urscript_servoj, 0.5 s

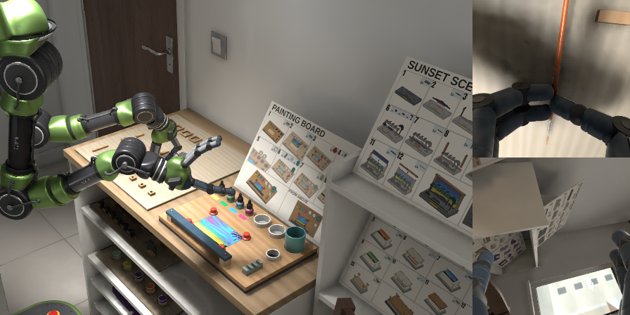R joints 46 -20 141 1 -58 -1, 397 -550 1130, 68 -69 24, -17 17 97, 126, tips 0 -75 146, 12 74 147, -12 74 147. L joints -34 17 90 -22 -73 -145, 551 -54 851, 0 0 -100, 100 1 0, 0, tips 0 7 129, 12 -6 131, -12 -6 131. Torso joints 621. Base. Camera -439 -1596 1952, 55 66 -51, 77 -64 1
servoj([0.8115, -0.3405, 2.4654, 0.0157, -1.0058, -0.0124]) # right
rq_move(0) # right
set_thumb([0.000, -0.075, 0.146]) # right
set_index([0.012, 0.074, 0.147]) # right
set_middle([-0.012, 0.074, 0.147]) # right
servoj([-0.6008, 0.2931, 1.5630, -0.3899, -1.2746, -2.5323]) # left
rq_move(255) # left
set_thumb([0.000, 0.007, 0.129]) # left
set_index([0.012, -0.006, 0.131]) # left
set_middle([-0.012, -0.006, 0.131]) # left
set_torso([0.621])
set_base([0.000, 0.000, 0.0000])

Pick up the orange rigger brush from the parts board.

servoj([-0.4681, 0.0769, 1.9129, -0.2639, -1.3376, -2.7073]) # left
rq_move(254) # left
set_thumb([0.000, -0.007, 0.118]) # left
set_index([0.012, 0.007, 0.122]) # left
set_middle([-0.012, 0.005, 0.124]) # left
set_base([0.000, 0.000, 0.0001])
